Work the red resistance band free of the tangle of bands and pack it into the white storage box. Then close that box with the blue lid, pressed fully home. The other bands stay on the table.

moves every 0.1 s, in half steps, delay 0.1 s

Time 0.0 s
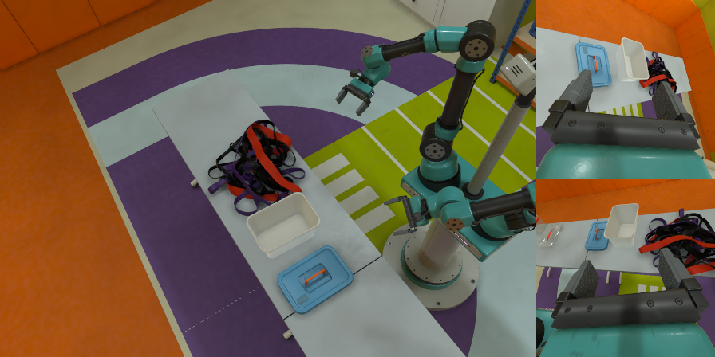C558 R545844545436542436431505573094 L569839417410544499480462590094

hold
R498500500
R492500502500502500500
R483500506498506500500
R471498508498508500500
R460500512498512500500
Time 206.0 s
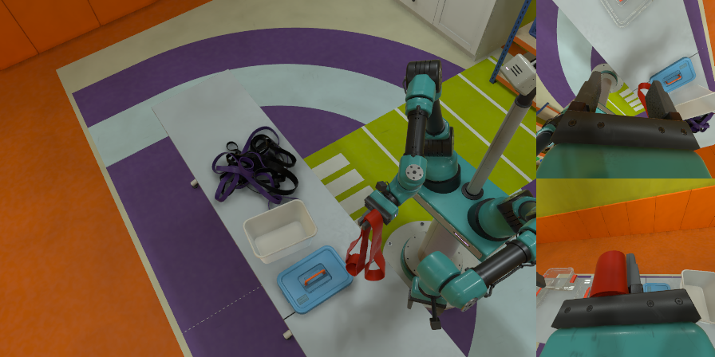C558 R539813401422514439438500579007 L583832341499598482404504527069

R439466541502516498500
R436466544500512498500
R430466547500512500500
R430470547500510500500
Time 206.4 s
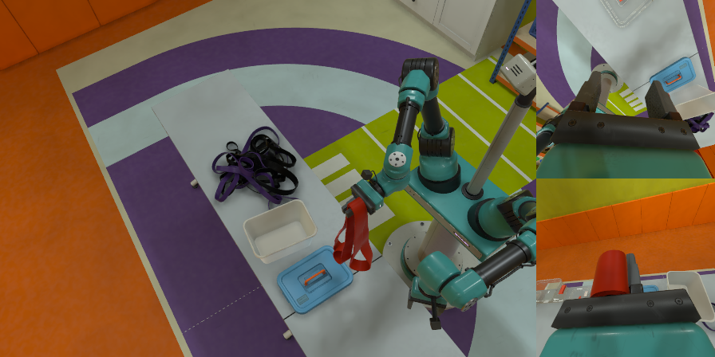C558 R526806410416516448447500585007 L583832341499598482404504527069

R432476547500510498500
R431476549500512500500
R430482547500512500500
R431486549500510498500
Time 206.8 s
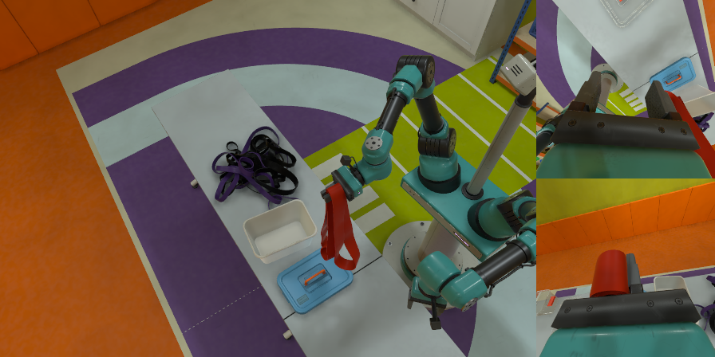C558 R510801420413516454454500589007 L583832341499598482404504527069

R429490550500510500500
R429492550500512500500
R430494547500512498500
R430492547500510500500
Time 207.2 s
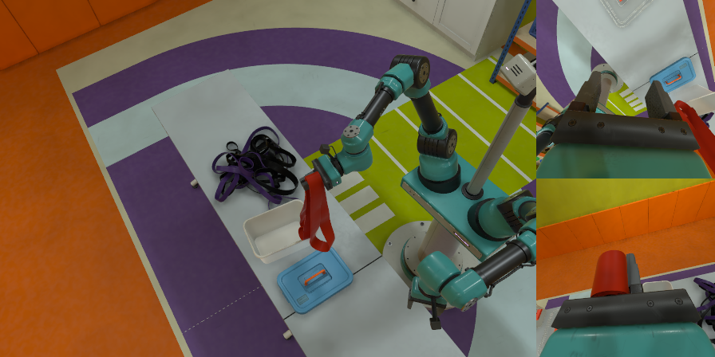C558 R495799431409517461460500592007 L583832341499598482404504527069

R428494548500510500500
R431496549500510500500
R438496544500510500500
R445494538500508500500
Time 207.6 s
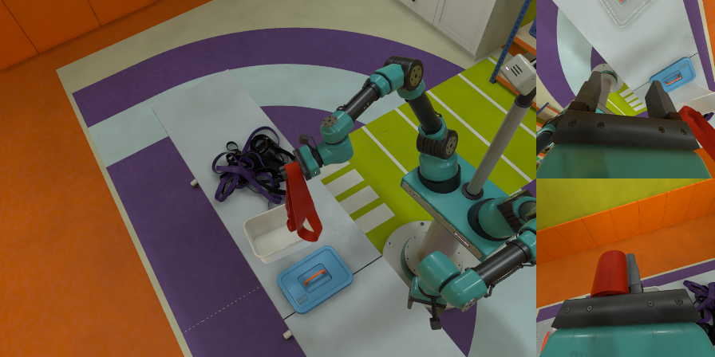C558 R479798442407517467467500594007 L583832341499598482404504527069

R452494533
R461496529500502498500
R466498523
R466496523
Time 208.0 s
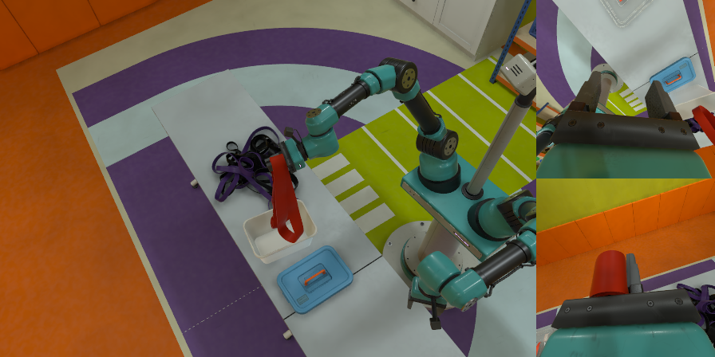C558 R468797449406517470470500595007 L583832341499598482404504527069

R473496518
R479498515
R489498508
hold
